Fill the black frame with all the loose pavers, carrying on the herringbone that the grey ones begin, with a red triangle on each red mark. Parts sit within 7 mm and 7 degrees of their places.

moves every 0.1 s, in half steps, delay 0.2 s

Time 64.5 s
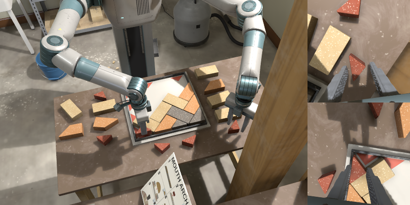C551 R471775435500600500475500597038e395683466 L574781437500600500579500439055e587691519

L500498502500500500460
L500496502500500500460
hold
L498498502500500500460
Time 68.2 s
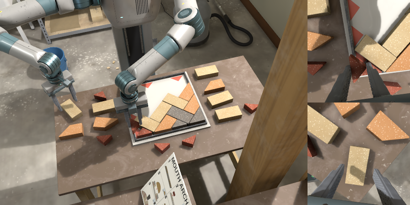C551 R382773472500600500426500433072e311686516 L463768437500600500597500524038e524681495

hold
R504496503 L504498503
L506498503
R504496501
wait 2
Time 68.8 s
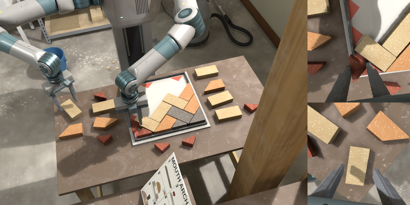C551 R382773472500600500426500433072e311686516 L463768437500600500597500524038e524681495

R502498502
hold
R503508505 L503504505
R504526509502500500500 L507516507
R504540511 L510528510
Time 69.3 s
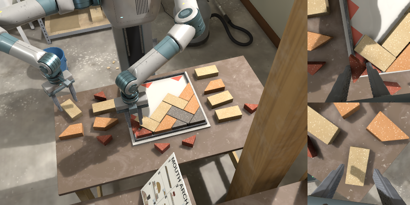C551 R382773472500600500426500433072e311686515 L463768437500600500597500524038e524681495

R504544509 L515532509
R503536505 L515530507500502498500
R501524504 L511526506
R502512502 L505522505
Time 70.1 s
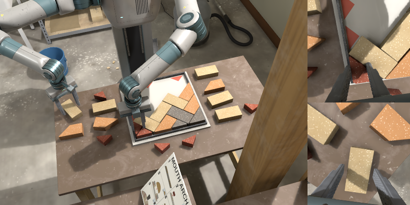C551 R382782473500600501426501433070e312689513 L466777439501600500597499523038e526685494

R502496502500500500490e503494496
R502496502500500500490e503492496
R502496502500500500490
R502484502 L504492503500500502521
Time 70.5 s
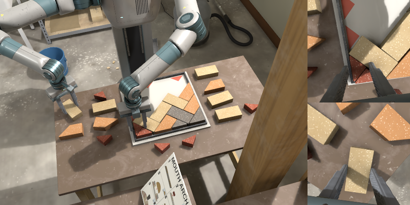C551 R382782473500600501425501433055e312689513 L466777439501600501597499523051e526685494

R502464502 L506484503500502502500
R504442503 L523476508500510500500
R508430501 L550472513500522500500e542476506
R524428500498498502500 L586472518500536500500
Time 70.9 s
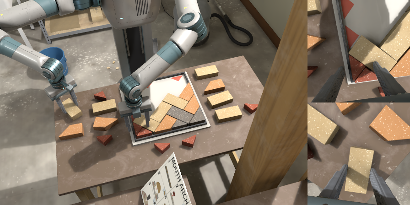C551 R382780473500600501425501433055e312688514 L466776438500600501597500523072e527685494

R551438499498496502500 L620474522500552500500
R584452497500492502500 L644482527500562500500
R615470495500488500500 L653488529500568500500
R637482495500486500500 L655492529502568500500
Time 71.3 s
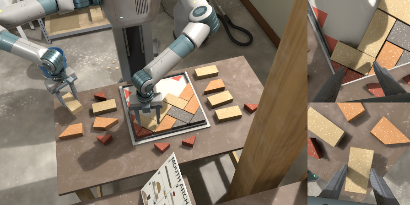C551 R387769473500600500426500432055e313683513 L481772441501600500600499500072e538680496

R647492497500486498500e612474391 L655496531502568500500
R649494495500484498500e626476393 L655496531502568500500
R649496495500484498500e634478401 L653496531500568500500
R649496495500484500500e639486408 L653496531500568500500
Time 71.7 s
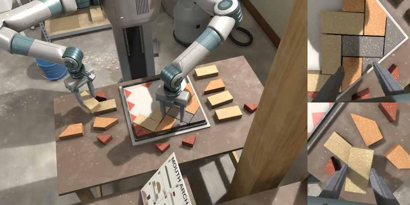C551 R410766471499600500432500427055e328678495 L508771446500600500592500460072e562679504

R649496495498486500500e643488419 L653498531500570500500
R649496495498486498500e643492431 L655498531502570500500
R649498495498486498500e647500440 L655500531502570498500
R643500496500486498500e641504451 L651500530500566498500
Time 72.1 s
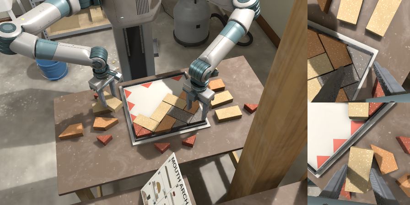C551 R436766470499600501439500421055e352675479 L534771451500600500568500426072e581680515

R635504495500486500500e636508460 L641504528500562498500
R615506497500488498500e613510472 L618504524500552500500
R584504497498492498500 L586504518500540500500
R547502499 L551500512500524498500
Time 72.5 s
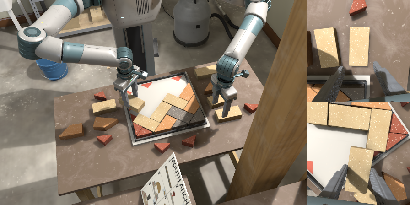C551 R460767469499600501446500416055e377675470 L560771455500600500534500406072e596682528

R518498499498498498500 L521498506500512498500
hold
hold
hold
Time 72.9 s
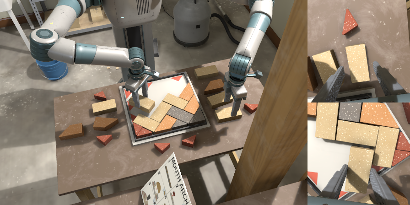C551 R469768469500600500448500414055e388676468 L569772457500600500520500402072e601683534

hold
hold
hold
R496496501 L494498501
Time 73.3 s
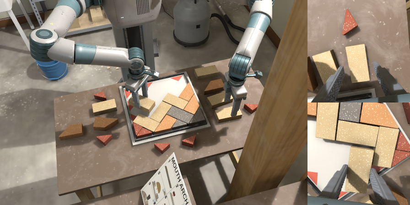C551 R469768468500600500448501414055e388676468 L569772457500600500520500402072e601683534

hold
hold
hold
hold
R496512499 L499518506
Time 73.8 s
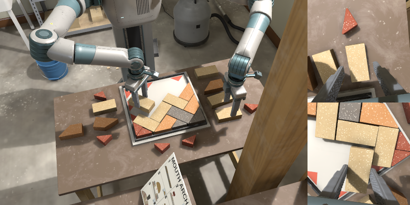C551 R469768468500600500448501414055e387676468 L569772457500600500520500402072e601683533

R495526495500498502500 L499536508
R496536489 L499550508
R503534484 L499546504
R503530486 L499532504
R501524492 L497520504
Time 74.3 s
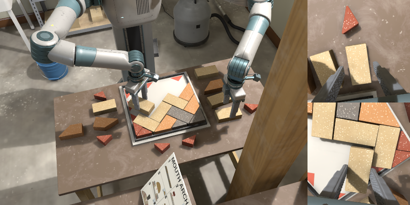C551 R469772467499600501449500414055e388678467 L569777458500600500520500402072e601685533

R498514500
R498506502498500500513 L498502502500500500460
L500498502500500500460
L500498502500500500460
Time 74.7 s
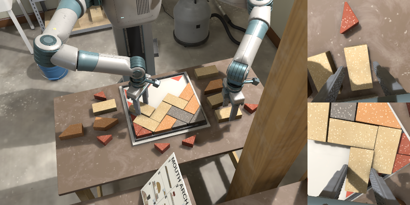C551 R469777465499600500449500414055e389682467 L569782458500600500520500402072e600688533

L500498502500500500490
R500500502 L500498502500500500490
L500498502498500500490
R498498502 L500494502
R495490503 L500476502e498484500
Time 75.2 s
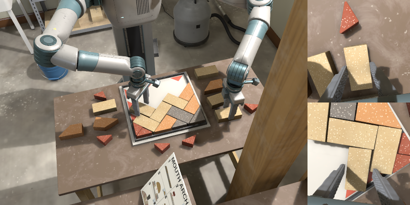C551 R469778465499600500449499414068e389682467 L569782458500600500520500402055e600688532

R489480506500500498487e491490502 L498454502500500500500
R468472518500496498500e468482506 L493432503500498500500
R443470532500494500500e445476510 L485422505500496500500
R412474549500490500500e419482517 L463430511500490500500
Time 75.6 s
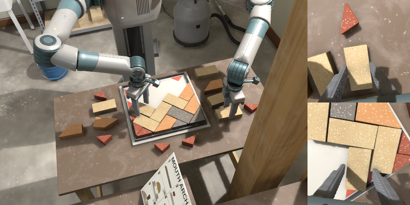C551 R469777465499600500449500414056e388682467 L569780458500600500520500402055e601686533

R391478559500488500500e398484526 L437442519500484500500
R376484564500486500500e386490534 L403462529500474500500
R371492570502486500500e379496540 L377476536500466500500
R369498571502486500500e377504548 L362488541500462500500
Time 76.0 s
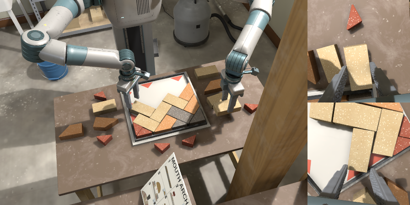C551 R457772472500600499453499412055e376677470 L564769459500600500525500403055e600679534

R371502570502486500500e376508556 L357494545500462500500
R378504567502486502500 L357496545500460500500
R389506561502488502500 L357496545502460502500
R414504549502490502500 L357496545502460502500
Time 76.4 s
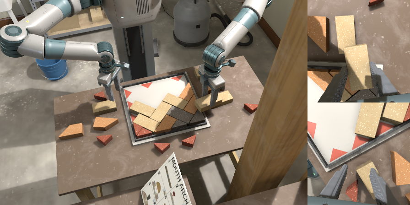C551 R434771484501600500461500408055e354677478 L542766465501600500545499411055e595675528

R441504534 L359496545500460502500
R470502519 L359500545500460500500
L362500543500460500500
R497498504 L368504542500462502500e405498440
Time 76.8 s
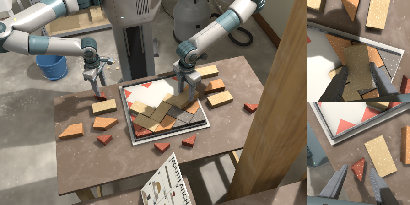C551 R418772492500600500467500406055e337680488 L518766473500600500565500424055e585674519

L379506538500466502500e414494449
L407506531500472502500
L437504523500480500500
L469500515
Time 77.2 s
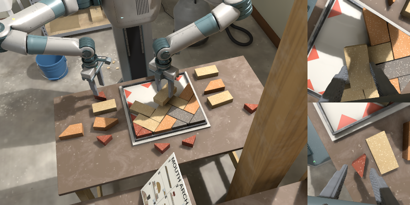C551 R416773493500600501467500406055e336680489 L494767480501600500581499441055e569672509

L488498508
hold
L502496502500500502500
hold
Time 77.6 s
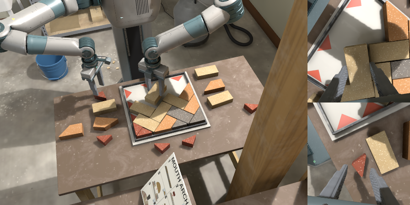C551 R416773493500600501467500406055e336680489 L486768482501600500586499448055e562672505

hold
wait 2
R504498503 L504496503
L506496503
hold
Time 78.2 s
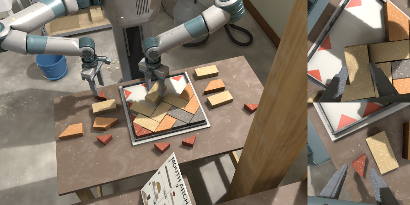C551 R416773493500600501467500406055e336680489 L486768482500600500586500448055e563672506

R504498503
hold
hold
hold
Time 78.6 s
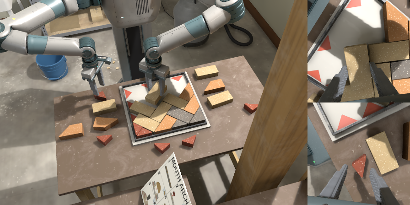C551 R417773493500600501467500406055e336680488 L486768482500600500586500448055e563672506

L502508502
R502502502 L502522500
R501518504498500500500 L502534498500502498500
R503536505 L503534493
R503546507 L502530488
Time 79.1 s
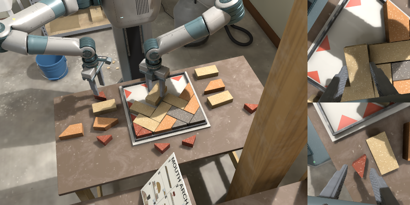C551 R417773493500600500467500406055e337680488 L486771482500600500586500448055e563674505

R503544505 L501524484
R502530502e507516493 L502514490
R502518502e505504495 L501506496
Re500502498
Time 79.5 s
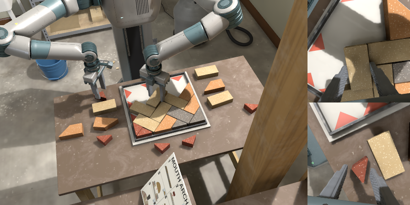C551 R417780494500600500467500406055e338684487 L487777480501600500585499448055e562678504

R501502504498500500460 L502498502498500500513
R502500502500500500460
R502498502500500500460 L502498502
R502498502500500500490
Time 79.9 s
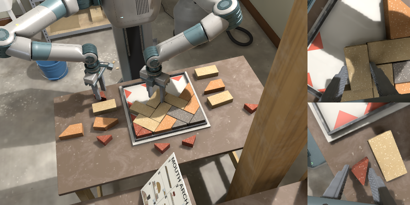C551 R417782494500600500467500406038e338685486 L487777479501600500585499448055e561679504

R502498502498500500490
R502498502500500500490
hold
hold
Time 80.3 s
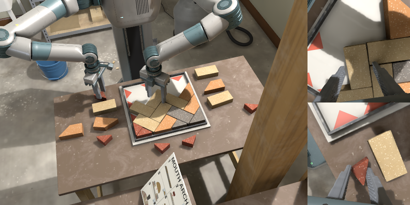C551 R417782494500600499467499406038e338686486 L487777479501600500585499448068e561679504

R502494502 L502498502500500502504
R502476502 L504490503
R502454502 L512480502500502500500
R504436501 L536472503500508500500
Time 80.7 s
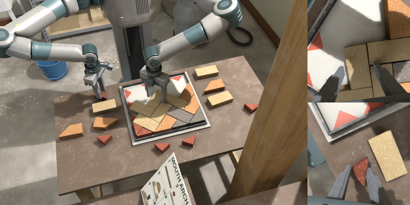C551 R417782494500600500467500406038e338686486 L487777479501600500585499448072e561679504

R509432498500504500500e503456505 L567470502500516500500
R526436482500516500500 L603474503500526500500
R545446466500530502500 L632478502500532500500
R569464444500546502500 L648486501502536500500e610494575
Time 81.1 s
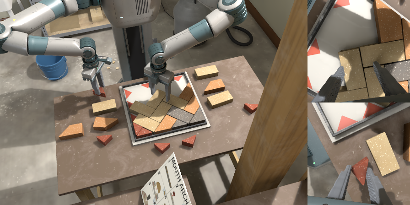C551 R418772493501600500466500406038e337680488 L493773479500600500582499443072e566676507

R587480429500558500500 L652492502502538500500e607500581
R597490418500566498500 L652496502500538500500e598502583
R599494415498568498500 L652496502500538498500e590506584
R601498415498568500500 L652498502500538498500e585508587
